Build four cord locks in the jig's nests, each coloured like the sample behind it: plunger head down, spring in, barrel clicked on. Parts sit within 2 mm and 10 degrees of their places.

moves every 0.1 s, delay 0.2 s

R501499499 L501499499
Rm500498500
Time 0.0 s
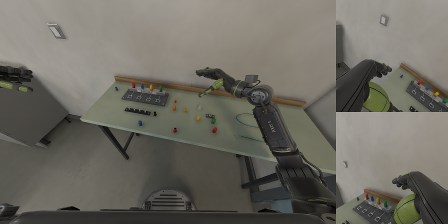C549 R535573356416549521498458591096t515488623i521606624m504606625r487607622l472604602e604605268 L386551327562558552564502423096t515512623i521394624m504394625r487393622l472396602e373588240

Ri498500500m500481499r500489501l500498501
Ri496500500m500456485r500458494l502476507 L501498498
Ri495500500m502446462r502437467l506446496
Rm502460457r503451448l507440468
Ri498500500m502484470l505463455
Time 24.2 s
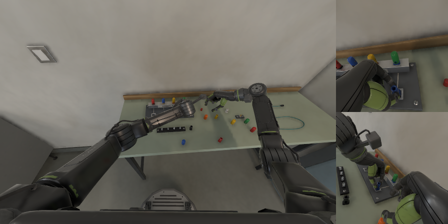C549 R559617361456589492430471565022t515521624i515572625m506544574r490540566l479539560e593603280 L527636371532592521546504411002t515465624i516440626m506456567r491459559l479459554e455595301

hold
hold
L499498499
L499495499e499493504
L499493499e498490506
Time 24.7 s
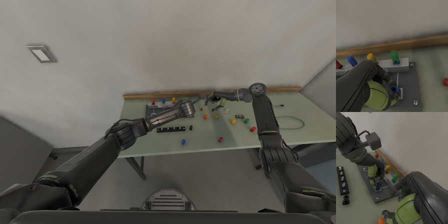C549 R559616362456589492430471565022t515521624i515572625m506544574r490540566l479539560e593603280 L527637371532593521546504411003t516466625i516441626m506456566r490458559l479459554e455595301

L499493499e499492505
hold
hold
L499498499
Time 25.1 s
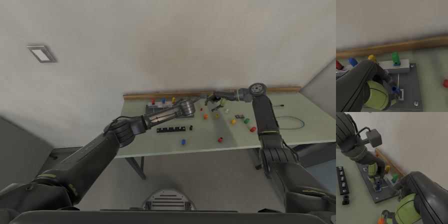C549 R559616361456589492430471565022t515521624i515572625m506544574r490540566l479539560e593603280 L527635371532593521546504411003t516466625i516441626m506456566r490458559l479459554e454592303

hold
hold
hold
L499500499498501499500
L499501499495503498500e499493504
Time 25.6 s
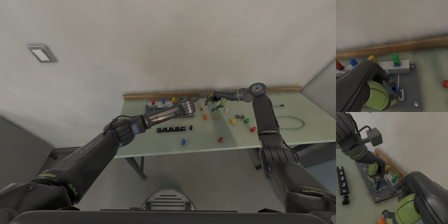C549 R559616361456589492430471565022t515521624i515572625m506544574r490540566l479539560e593603280 L527634371532593521546504411003t516466625i516441626m506456566r490458559l479459554e454591303

L499501500494503498500
L499501500496502499500e500491504
L499503499497501499500
L499502499e501495503
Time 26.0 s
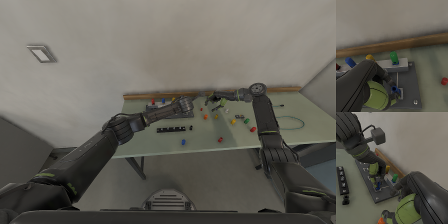C549 R559617361456589492430471565022t515521624i515572625m506544574r490540566l479539560e594603280 L527636371534593513542497409003t516466625i516441626m506456566r490458559l479459554e453589304

L499501499
hold
hold
hold
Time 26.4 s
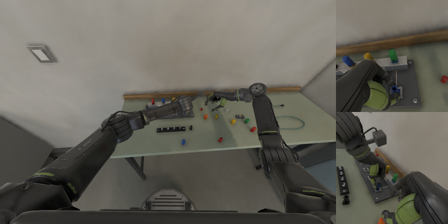C549 R559616361456589492430471565022t515521624i515572625m506544574r490540566l479539560e593603280 L527637371535593511542495409003t516466625i516441626m506456566r490458559l479459554e453588305

R501498493499502499500t500496500i500505500 L499500499t501495499i500504499
R505497484499505498500 Lt500498500i500501500e501495502
R510496472498509496500 Lt500501500i500499500
R515495462496512494500 Lt500503500i500497500
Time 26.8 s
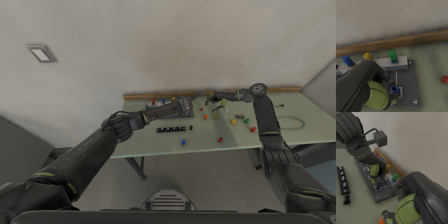C549 R560616358457590493432473568026t515519624i515576625m506544574r490540566l479539560e596604277 L527637371535593511542495409003t516466625i516440626m506456566r490458559l479459554e453587305

R515496460495514493500 Lt500505500i500495500
R513498462495514494500 L498498498t500513499i500487499m500500502r500501503l500500502
R513503464494514494500 L496492498t499510499i499490499m500499504r500501505l500500503e497493503
R513508464494514494500 L492484498501501500500e491490505
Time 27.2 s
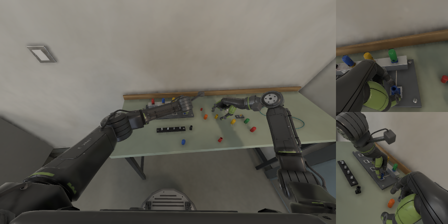C549 R567615343464593495445483582028t515518624i515577625m506544574r490540566l479539560e605608259 L527637371535593511542495409013t516473625i516434626m506456566r490459560l479459554e452586306

R512515466494514495500 L486479496501503501500m500501505r500501503l500500502e482491505
R511522469493514495500 L479477494502506501500m500501504r500500502e472493504
R508522475494512496500 L469476493503511501500m500501503r500500502l500500501e457492502
R505519482496508497500 L459478492504515501500m500500502e446495497
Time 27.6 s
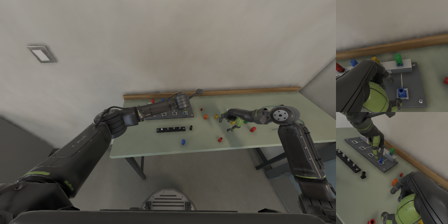C549 R573622328470595493463495593028t515518624i515577625m506544574r490540566l479539560e609609242 L521629369535593512538498408022t515479624i515427625m506456572r490460564l478460557e444583308

R500516489498504498500 L452481491504517501500l500501501e441497491
R497512495 L452485491505517501500e441495486
R498506498 L457490492505517501500
L463495492505517500500l501500501
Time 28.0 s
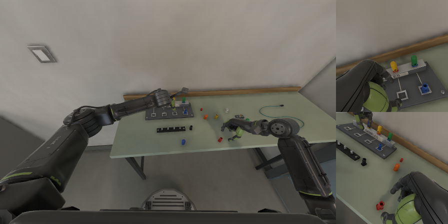C549 R574630323472596492471499596028t515518624i515577625m506544574r490540566l479539560e608611235 L503621366535593510515505401022t515479624i515427625m506456574r490460566l478460559e419581304

L461497491505518500500
L456499490505518500500l501501501
L458500491505518499500e458486474
L462501491505518498500e465484476
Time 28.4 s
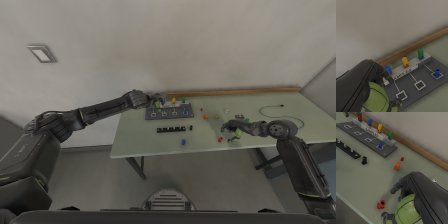C549 R574631323472596492471499596028t515518624i515577625m506544574r490540566l479539560e608611234 L485620363537593508489513402022t515479624i515427625m506456574r490460566l479461560e398578294

R499499499 L465500492505518498500
L466500492505517498500
L464501492504515498500
L462501492503512498500
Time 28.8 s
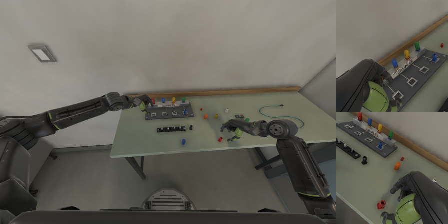C549 R575630323472596492471499596028t515518624i515577625m506544574r490540566l479539560e609611235 L470620359541591505464521409022t515479624i515427625m506456574r490460566l479461560e385571284

L462501492503511498500e485503478
L460503490503512498500e488517475
L462504490503512498500
L473502493503510498500
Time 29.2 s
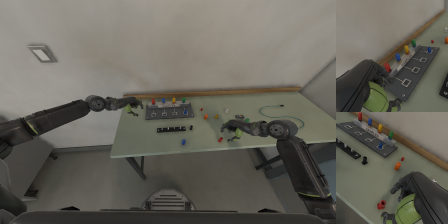C549 R575630323472596492471499596028t515518624i515577625m506544574r490540566l479539560e609611235 L453622356544590502450526418022t515479624i515427625m506456574r490460566l479461560e378571274

L486500496502506499500
L494499498501503500500
L499499499
hold
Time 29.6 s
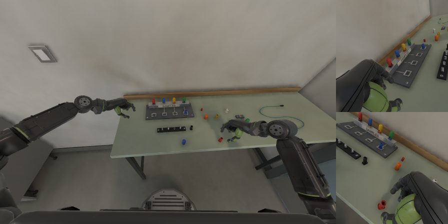C549 R575630323472596492471499596028t515518624i515577625m506544574r490540566l479539560e609611235 L445622354545589501443530424022t515479624i515427625m506456574r490460566l479461560e377574270

hold
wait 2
L501499499
L502499499
hold
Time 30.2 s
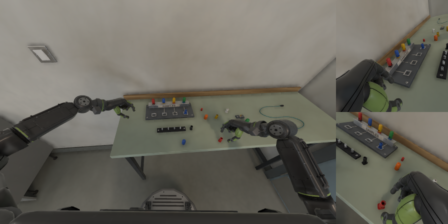C549 R575630323472596492471499596028t515518624i515577625m506544574r490540566l479539560e609611235 L445623354545589500442530424022t515479624i515427625m506456574r490460566l479461560e377574270

hold
hold
R498504500t500506500i500496500
R497510500
R496515500499500501500t500505500i500496500
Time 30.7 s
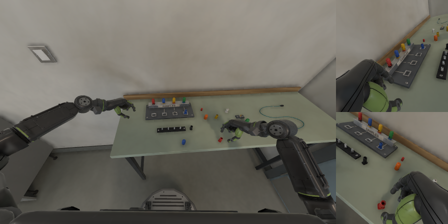C549 R575631323472596492471499596028t515518624i515577625m506544574r490540566l479539560e608611235 L445623354545589500442530424022t515479624i515427625m506456574r490460566l479461560e377574270

R496516500t500504500i500496500
R496514499t500503500i500496500
R497510498t500503500i500496500
R498504499t500504500i500496500
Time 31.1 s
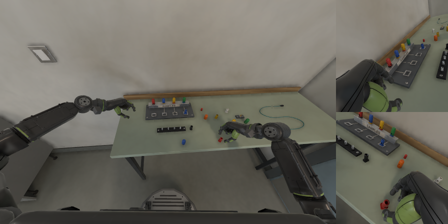C549 R573637324471595491471500596018t515525624i516571625m506544574r490540566l479539560e606613234 L445623354545589500442530424022t515479624i515427625m506456574r490460566l479461560e377574270

Ri500496500
Rt500504500i500496500
Rt500504500i500496500
Ri500496500
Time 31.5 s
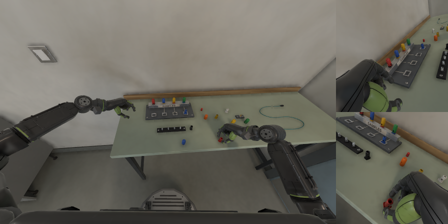C549 R572639324471595491471500596012t515529624i516567625m506544574r490540566l479539560e606614234 L445623354545589500442530424022t515479624i515427625m506456574r490460566l479461560e377574270

Rt500504500i500496500
Rt500504500i500496500
Rt500504500i500496500
Rt499500500i500499500
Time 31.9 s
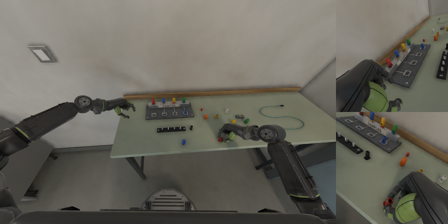C549 R572639324471595491471500596005t515533624i516562625m506544574r490540566l479539560e606614234 L445623354545589500442530424022t515479624i515427625m506456574r490460566l479461560e377574270

Rt500504499i500496499m500500499r500500499l500500499
Rt500505498i500495498m500500497r500500497l500500497
Rt501507498i501494498
R500498499m500500497r500500497l501500497
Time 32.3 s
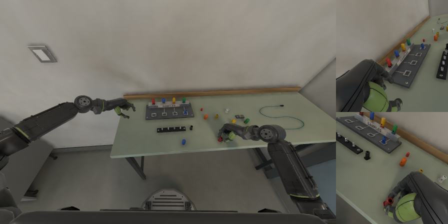C549 R572639324471595491471500596003t515534624i516561626m506544574r490540565l479539559e606614234 L445623354545589500442530424022t515479624i515427625m506456574r490460566l479461560e377574270

R500492499m500500497r500500497
R498485501500501500500m500500497l500501498
R489481507500504500500m500500497r500501498
R479481515500508500500
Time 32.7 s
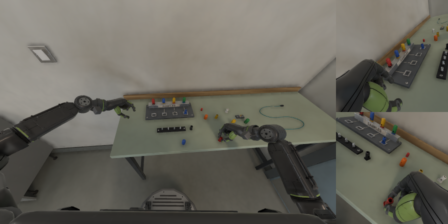C549 R572637324472595491471500596003t515535624i516560625m506544570r490540561l479539555e606613235 L445623354545589500442530424022t515479624i515427625m506456574r490460566l479461560e377574270

R469482522500510500500
R464484526500512500500m500500498r499501499l500500499
R462488527501513500500e471513537
R462492527501514500500e466513535
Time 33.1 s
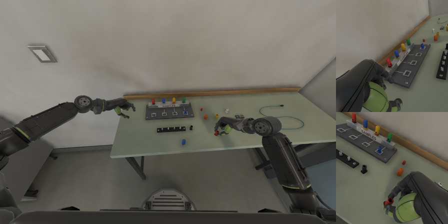C549 R562630332471595495483500598003t515535624i516560625m506544568r490541560l478540554e601616247 L445623354545589500442530424022t515479624i515427625m506456574r490460566l479461560e377574270

R462495527500515500500e463511534
R462497527500515500500
R462499527500515500500
R462500527501515500500
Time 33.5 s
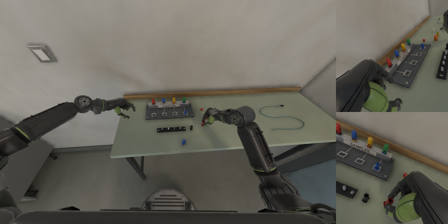C549 R545627344470595501504500600003t515535624i516560625m506544566r490542559l478540554e585621262 L445622354545589500442530424022t515479624i515427625m506456574r490460566l479461560e377574270

R462500527501515500500
R463501526500515500500e471491530
R463502527500514500500e484482534
R464503527501512500500e486478535
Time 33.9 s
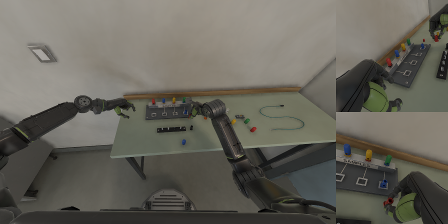C549 R528627357470595508527501596003t515535624i516560625m506544566r490542559l478540554e570620274 L445622354545589500442530424022t515479624i515427625m506456574r490460566l479461560e377574270

R469505523501511500500e486479530
R476507518501509500500e484485521
R487509509501505500500e487494508
R496510502e494501500
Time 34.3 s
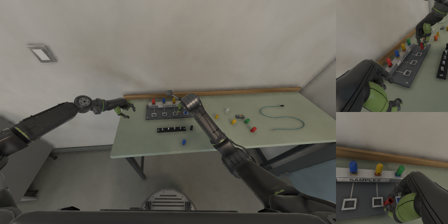C549 R513629368473595513544500590003t515535624i516560625m506544566r490542559l478540554e564611286 L446622354545589500442530424022t515479624i515427625m506456574r490460566l479461560e377574270

R501507499e499502499
hold
hold
hold
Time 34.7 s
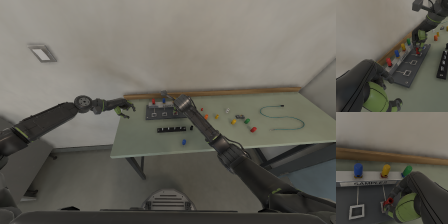C549 R511633370473595514546500589003t515535624i516560625m506544566r490542559l478540554e562612286 L446622354545589500442530424022t515479624i515427625m506456574r490460566l479461560e377574270

hold
hold
hold
R502499499
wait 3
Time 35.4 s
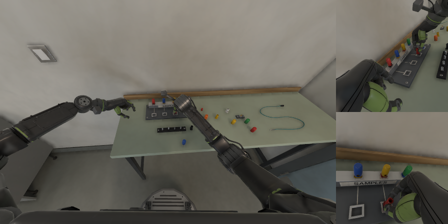C549 R511633370473595514546500589003t515535624i516560625m506544566r490542559l478540554e563612286 L446622354545589500442530424022t515479624i515427625m506456574r490460566l479461560e377574270

R501501497501501500500
R501504496501502500500
R501505497
R500504499
hold
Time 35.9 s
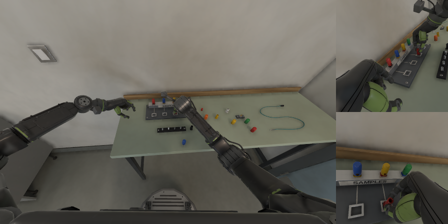C549 R511635369473595515548499588003t515535624i516560625m506544566r490542559l478540554e562613285 L446622354545589500442530424022t515479624i515427625m506456574r490460566l479461560e377574270

hold
hold
Rt501504499i500496499
R501499499t500501500i500499500
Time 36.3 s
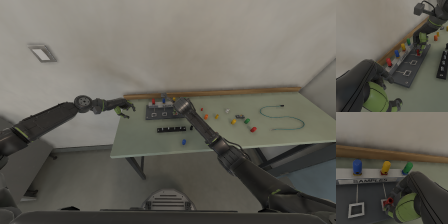C549 R511636369473595515548499588003t515535624i516560625m506544566r490542559l478540554e562613285 L446622354545589500442530424022t515479624i515427625m506456574r490460566l479461560e377574270

R501500499t500499500i500501500
Rt500497500i500503500
Rt500495500i500505500
Rt500484500i500515500m500499503r500500502l500500502
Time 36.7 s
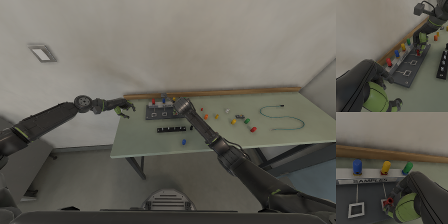C549 R511636369473595515548499588005t515533624i516561626m506544566r490542559l478540554e562613285 L446622354545589500442530424022t515479624i515427625m506456574r490460566l479461560e377574270

Rt500486500m500499505l500500503
Ri499508500m500500505l500500503
Rm500500505r500500502
Rr500500502l500500502
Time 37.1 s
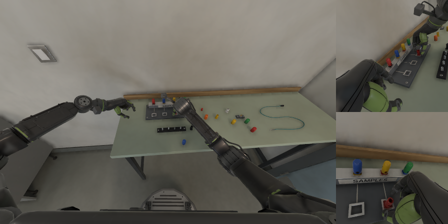C549 R511636369473595515548499588025t515519624i516575626m506543570r490542561l478540556e562613285 L446622354545589500442530424022t515479624i515427625m506456574r490460566l479461560e377574270

Rm500500502r500500502
Rr500500502l501500501
Rl501500501
hold
Rr500499501l500499501
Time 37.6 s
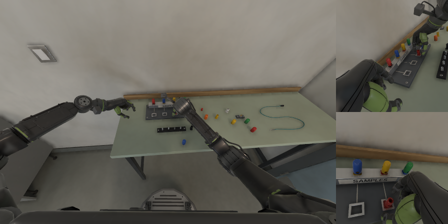C549 R511636369473595515548499588027t515517624i515576626m506543574r490541565l478539559e562613285 L446622354545589500442530424022t515479624i515427625m506456574r490460566l479461560e377574270

hold
R502498499l501499501
R503492498r500499501l501500500
R506484496
R515481495501503500500
R525481494501507500500e516495502
R537485493500511501500e522496499
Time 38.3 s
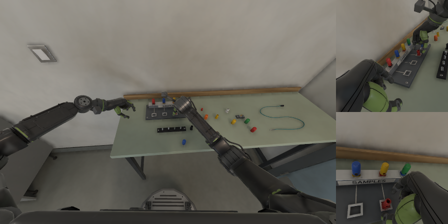C549 R513632368473595516548499588027t515517624i515576626m506543574r490540566l479539560e564613285 L446622354545589500442530424022t515479624i515427625m506456574r490460566l479461560e377574270

R547488493500515501500e522499494
R550493492500517501500e520502491
R549495492500517501500
R549497492500517501500
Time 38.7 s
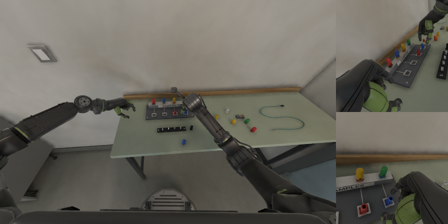C549 R530626366476595521564499577027t515517624i515576626m506543574r490540566l479539560e574612283 L446622354545589500442530424022t515479624i515427625m506456574r490460566l479461560e377574270

R550498492501517500500
R548500492501517500500
R547501492500517501500e516500491
R548502492500517501500e517498491
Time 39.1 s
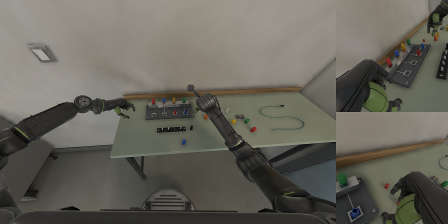C549 R551625363481594528581499558027t515517624i515576626m506543574r490540566l479539560e581614277 L445622354545589500442530424022t515479624i515427625m506456574r490460566l479461560e377574270

R550503492501516500500
R545504493501514500500
R536506495500512500500
R521508498500508500500
